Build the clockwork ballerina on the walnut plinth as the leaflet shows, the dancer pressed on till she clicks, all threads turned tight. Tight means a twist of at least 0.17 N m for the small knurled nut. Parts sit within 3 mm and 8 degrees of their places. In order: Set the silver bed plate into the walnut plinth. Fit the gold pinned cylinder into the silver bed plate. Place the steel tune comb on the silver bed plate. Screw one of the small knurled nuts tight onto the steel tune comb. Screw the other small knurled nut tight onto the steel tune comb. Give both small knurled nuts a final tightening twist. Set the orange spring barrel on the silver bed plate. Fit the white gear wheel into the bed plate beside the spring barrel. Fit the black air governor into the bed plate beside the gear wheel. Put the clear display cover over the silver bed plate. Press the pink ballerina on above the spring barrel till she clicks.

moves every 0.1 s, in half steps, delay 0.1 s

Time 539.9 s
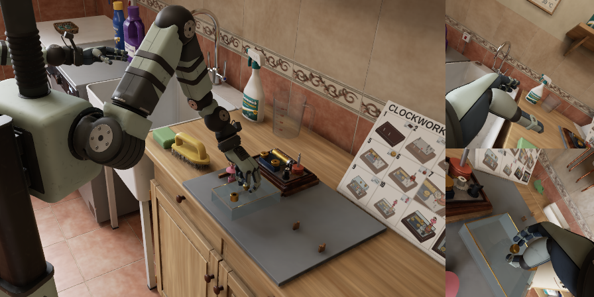C530 R522671495503600497575496434027t512519604i520559606m505559605r491534556e475563496 L415622606593515466466499406081t513510603i518411604m503411605r489410602e304601560

Rt500504500i500494500m500494500
Rt500504500i500494500m500494500
Rt500504500i500494500m500494500
Rt500504500i500494499m500494499
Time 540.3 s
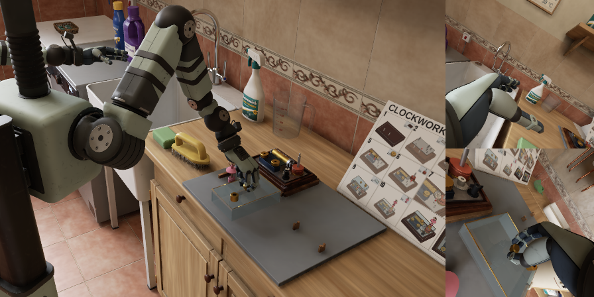C530 R522671495503600497575496434015t512525604i520551606m505553606r491534556e475563496 L415622606593515466466499406081t513510603i518411604m503411605r489410602e304601560

Rt501500500i500498499m500498499
Rt501504499i499497499m500497499r500500499
Rt501508497i499496498m500497498r500500497
Ri499496499
Ri499495499m500496498
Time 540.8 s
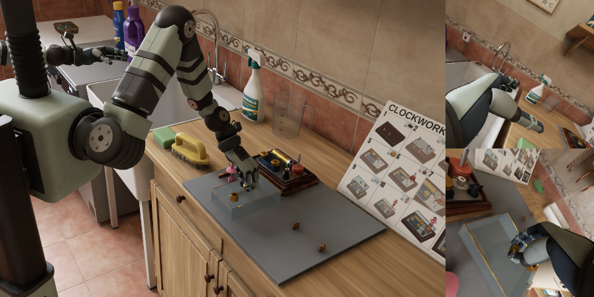C530 R522671495503600497575496434011t513526604i520549605m505551605r491534554e475563496 L415622606593515466466499406081t513510603i518411604m503411605r489410602e304601560

Rr500500498
Rt500507499r500500498
Rr500500498
hold
Rr500500498
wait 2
Rr500501499
R499496498
R499484498500498500500
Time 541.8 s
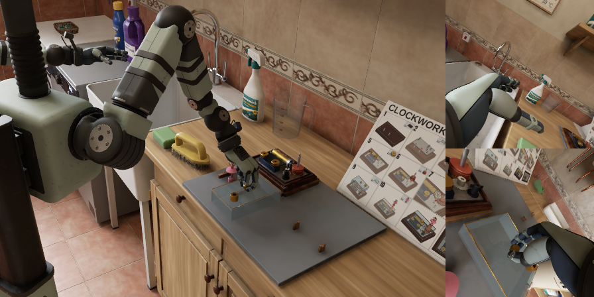C530 R522671495503600498575496434011t512526605i520549606m505551605r491534549e475563496 L415622606593515466466499406081t513510603i518411604m503411605r489410602e304601560

R501466497500494500500
R500442496500482500500
R498424496500468500500
R502420499500458500500
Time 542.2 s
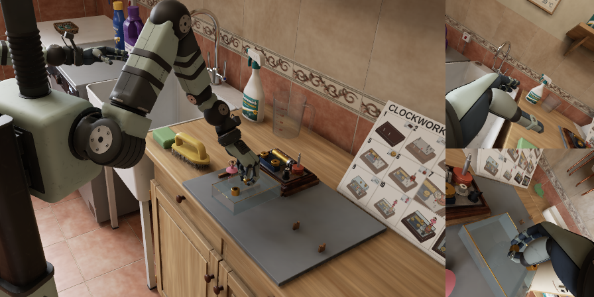C530 R522665495503600498579496438011t512526605i520549606m505551605r491535549e472558491 L415622606593515466466499406081t513510603i518411604m503411605r489410602e304601560

R505424502500454500500
R513430512502454499500
R520440522502452499500
R527454530500452500500
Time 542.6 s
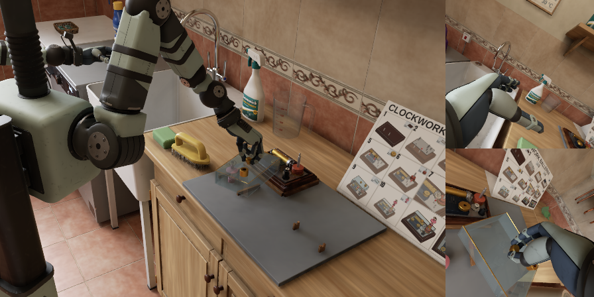C530 R523648496503600499594497467011t512526605i520549606m505551605r491535549e463548477 L415622606593515466466499406081t513510603i518411604m503411605r489410602e304601560

R532464537500452500500
R536476541500452500500
R537486543500452500500
R540494544500452500500
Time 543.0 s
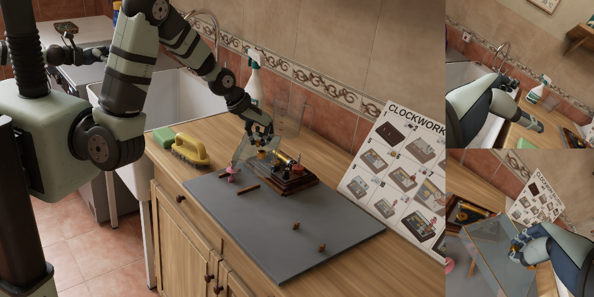C530 R530641505503600500600497502011t512526605i520549606m505551605r491535549e465546468 L415622606593515466466499406081t513510603i518411604m503411605r489410602e304601560

R540496544502452499500
R540498546502452499500
R539498549500452500500
R543500552500452500500t502508497m500497499r500501499
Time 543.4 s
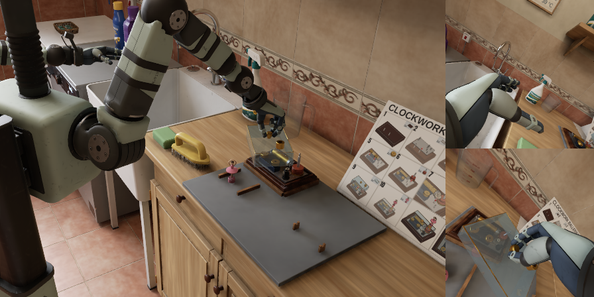C530 R538640515502600502593497536011t512526605i520549606m505551605r491535549e475549464 L415622606593516466466499406081t513510603i518411604m503411605r489410602e304601560

R543504554502452499500
R543518554502454499500
R541532548500460500500
R525546531500474500500
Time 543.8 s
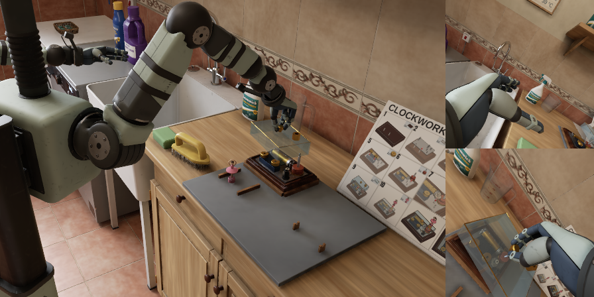C530 R547642527501600502575497566011t513526604i520549606m505551606r491536548e487556465 L415622606593516467466499406081t513510603i518411604m503411605r489410602e304601560

R508552510
R499544498502498499500
R497532497
R497516497
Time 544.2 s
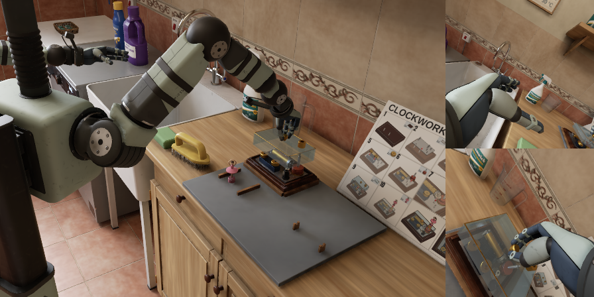C530 R551653531501600502567498575011t513526604i520549606m505551606r491536548e494563469 L416622606593516466466499406081t513510603i518411604m503411605r489410602e304601560

hold
hold
hold
hold
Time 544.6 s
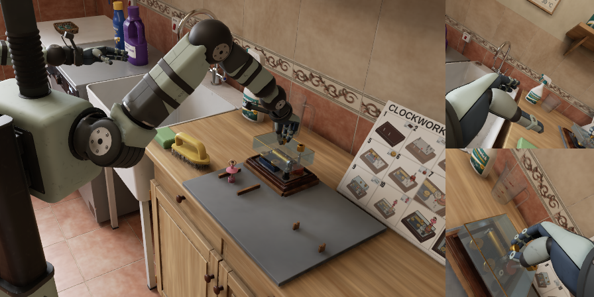C530 R551655531501600503566497575011t513526604i520549606m505551606r491536548e495564470 L416622606593516466466499406081t513510603i518411604m503411605r489410602e304601560

hold
Rt500507498
R497496499
hold
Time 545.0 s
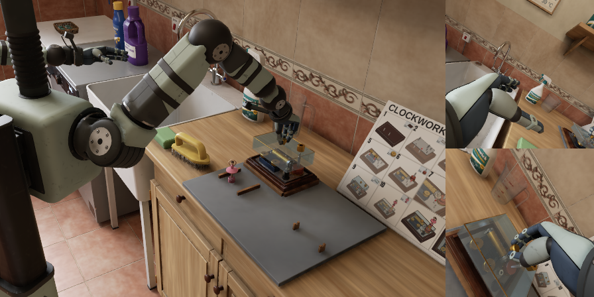C530 R551655531501600503567497575011t513526604i520549606m505551606r491536548e495564470 L415622606593516466466499406081t513510603i518411604m503411605r489410602e304601560

hold
hold
R497506499502500499500
R497514499503500497500
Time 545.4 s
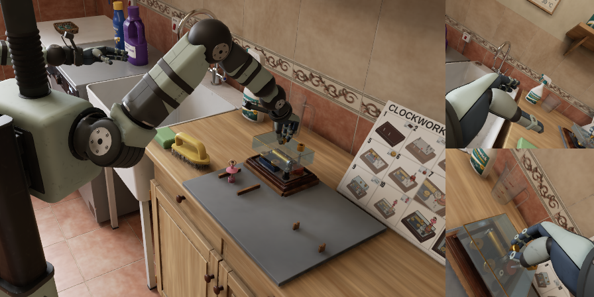C530 R550655531501600503567497575011t512526604i520549606m505551606r491536548e495564470 L415622606593516466466499406081t513510603i518411604m503411605r489410602e304601560

R499520498
R499520498501500497500
R499518498
R497512499502500499500
